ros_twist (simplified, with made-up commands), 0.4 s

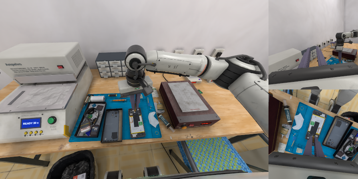R 407 -33 93, 0 0 -100, -20 98 0, 9. L 377 345 355, 73 -68 1, -68 -73 0, 24. Base. Head -5 46. Camera 150 -7 480, 69 -6 -72, -9 -100 0

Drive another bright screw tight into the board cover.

right_twist: {linear: {x: 0.001, y: -0.004, z: -0.005}, angular: {x: 0.00, y: 0.00, z: -1.61}}
right_gripper: {position: 0.000}
left_twist: {linear: {x: 0.000, y: 0.000, z: 0.000}, angular: {x: 0.00, y: 0.00, z: 0.00}}
left_gripper: {position: 0.024}
cmd_vel: {linear: {x: 0.000, y: 0.000}, angular: {z: 0.000}}
head: {pan: 0.00, tilt: 0.00}
